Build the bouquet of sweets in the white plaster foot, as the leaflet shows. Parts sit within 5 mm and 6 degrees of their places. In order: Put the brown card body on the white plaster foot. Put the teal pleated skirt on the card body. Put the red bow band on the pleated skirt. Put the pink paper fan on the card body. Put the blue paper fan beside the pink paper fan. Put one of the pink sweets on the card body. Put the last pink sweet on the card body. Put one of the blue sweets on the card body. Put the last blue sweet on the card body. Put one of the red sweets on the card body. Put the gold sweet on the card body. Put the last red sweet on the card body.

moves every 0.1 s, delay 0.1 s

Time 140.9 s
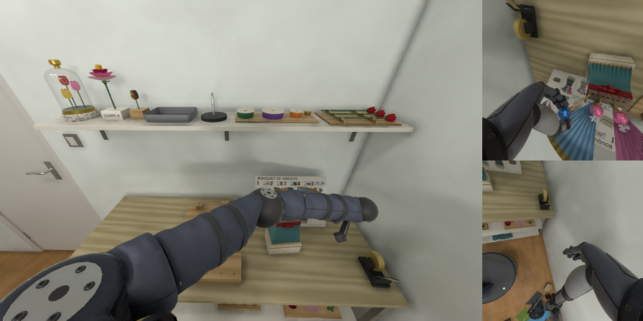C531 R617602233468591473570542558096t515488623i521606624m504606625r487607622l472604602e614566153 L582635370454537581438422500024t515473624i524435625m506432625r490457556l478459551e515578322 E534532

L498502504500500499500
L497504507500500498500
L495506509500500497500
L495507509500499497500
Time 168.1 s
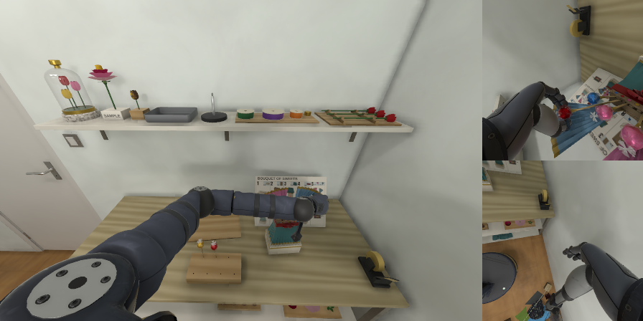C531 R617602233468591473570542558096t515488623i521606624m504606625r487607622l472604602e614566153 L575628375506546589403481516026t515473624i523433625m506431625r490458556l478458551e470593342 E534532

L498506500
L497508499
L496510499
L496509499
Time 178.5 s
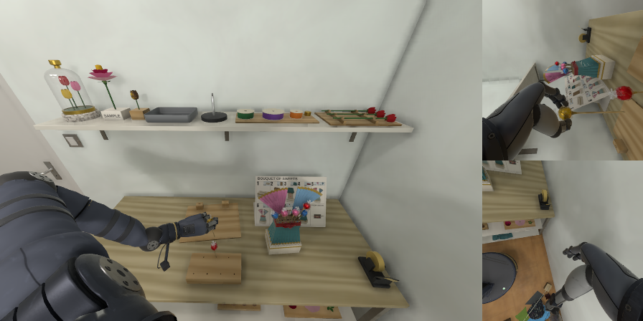C531 R617602233468591473570542558096t515488623i521606624m504606625r487607622l472604602e614566153 L471643365531550581406526520026t515474624i524434625m506431625r490458556l478458551e390559316 E534532

L544472495504498500500
L545474492504498500500
L546476489
L546477488502500501500
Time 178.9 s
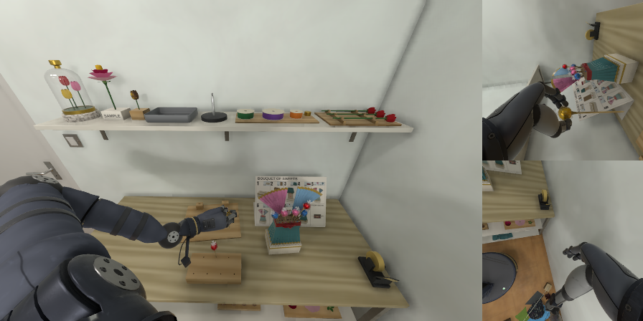C531 R617602233468591473570542558096t515488623i521606624m504606625r487607622l472604602e614566153 L490631363529545585405525519026t515474624i524434625m506431625r490458556l478458551e391563318 E534532

L547479487501499501500e516528515
L547481487501499500500
L548482488500499500500
L548484489
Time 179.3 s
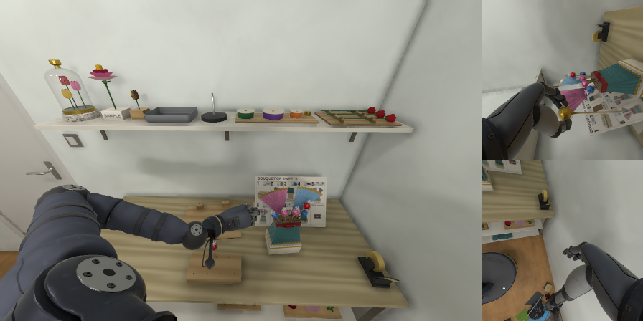C531 R617602233468591473570542558096t515488623i521606624m504606625r487607622l472604602e614566153 L510622357527544586405525518026t515474624i524434625m506431625r490458556l478458551e397574324 E534532

L550485492499499500500
L551487495498499500500
L550490501496500500500
L549492508495500500500e549514521
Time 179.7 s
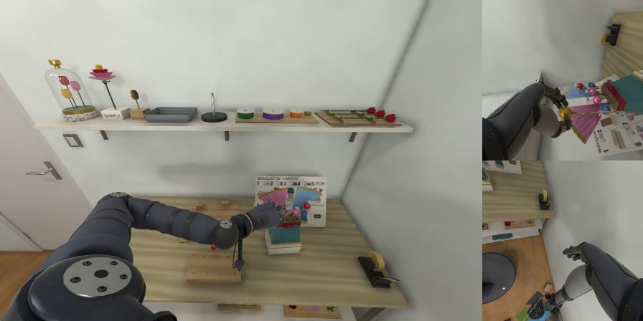C531 R617602233468591473570542558096t515488623i521606624m504606625r487607622l472604602e614566153 L531617353526546585404525516026t515474624i524434625m506431625r490458556l478458551e415589333 E534532

L545495516495499500500e545507518
L540498522495499500500e539502514
L531500525494500499500
L523502526495500499500
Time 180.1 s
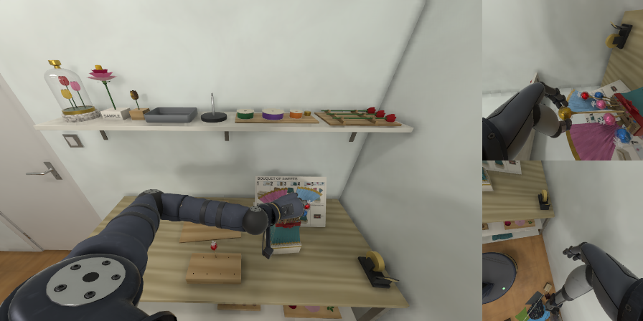C531 R617602233468591473570542558096t515488623i521606624m504606625r487607622l472604602e614566153 L550615360525553581404525513026t515474624i524434625m506431625r490458556l478458551e434593340 E534532

L515503522496500499500
L509502516
L504501509499500500500
L501501504499500500500
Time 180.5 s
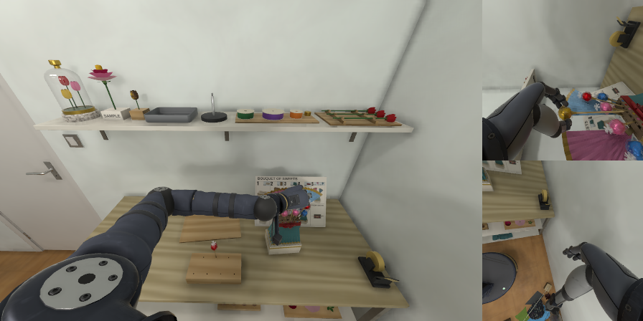C531 R617602233468591473570542558096t515488623i521606624m504606625r487607622l472604602e614566153 L556616369525557578404526511026t515474624i524434625m506431625r490458556l478458551e441593342 E534532

hold
hold
L500500500
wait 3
L500500501
L499502504499500501500
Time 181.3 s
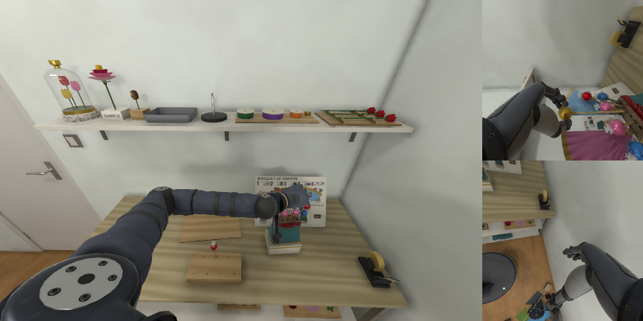C531 R617602233468591473570542558096t515488623i521606624m504606625r487607622l472604602e614566153 L557617369525557578404526511026t515474624i524434625m506431625r490458556l478458551e441593342 E534532

L499503506499501501500
L499505509499501501500
L500507509499501501500
L500508508499500501500
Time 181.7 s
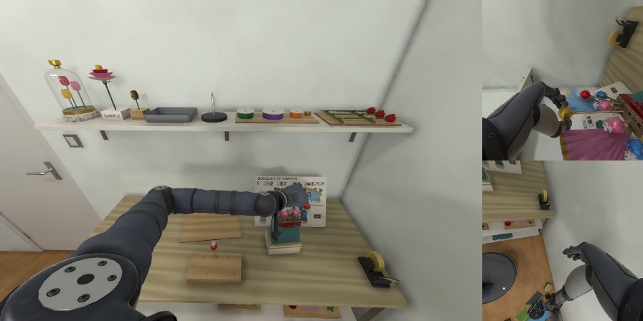C531 R617602233468591473570542558096t515488623i521606624m504606625r487607622l472604602e614566153 L557618371525559577404525512026t515474624i524434625m506431625r490458556l478458551e441592342 E534532

L500508504
L500509502
L500508501
L500506500
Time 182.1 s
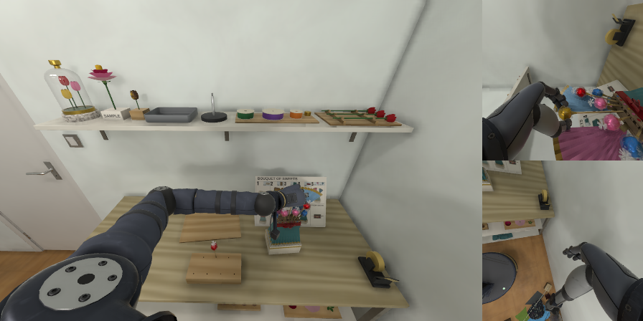C531 R617602233468591473570542558096t515488623i521606624m504606625r487607622l472604602e614566153 L557622374524560577404525512026t515474624i524434625m506431625r490458556l478458551e442593342 E534532

L499505500
hold
L500501500
hold
